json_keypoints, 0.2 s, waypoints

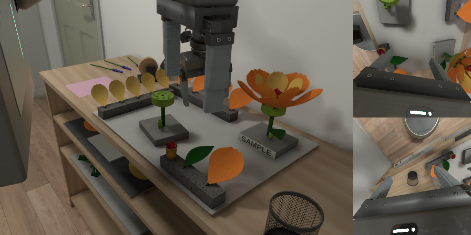R 343 -218 1242, 0 0 -100, 0 100 0, 110. L 525 76 1072, 12 9 -99, 99 -9 11, 96. Base. Camera 201 -524 1371, 33 82 -47, 93 -37 1
{"right": {"points": [342.6, -218.5, 1362.1, 342.7, -283.3, 1242.0, 342.7, -153.3, 1242.2]}, "left": {"points": [510.2, 65.4, 1190.2, 582.2, 71.2, 1078.2, 467.4, 81.6, 1065.1]}, "base": [0.0, 0.0, 0.000]}

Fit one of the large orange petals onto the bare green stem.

{"right": {"points": [342.5, -217.7, 1362.9, 342.6, -282.4, 1242.7, 342.7, -152.4, 1243.0]}, "left": {"points": [502.1, 23.8, 1175.4, 571.3, 10.4, 1062.3, 468.4, 63.0, 1052.6]}, "base": [0.0, 0.0, 0.001]}
